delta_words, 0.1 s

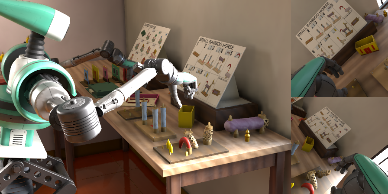R 119 422 1408, 22 94 26, 60 -34 72, 40, tips 15 19 124, 23 74 125, 6 75 125, -10 40 66, -21 39 59. L -43 488 1872, 15 98 10, -96 17 -24, 32, tips 15 -23 125, 24 -70 125, 6 -70 125, -10 -41 65, -21 -39 60. Base. Camera 635, -1 28 96, 100 3 0

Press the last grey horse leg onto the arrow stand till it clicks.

R right 0 open 1t500500500i500500500m500500500r499500499l499500500 L left 6 down 1 away 37 tipaway 6 cw 8 tipleft 2 open 1t500501500i500501500m500500500r500500500l500500500 B500500500
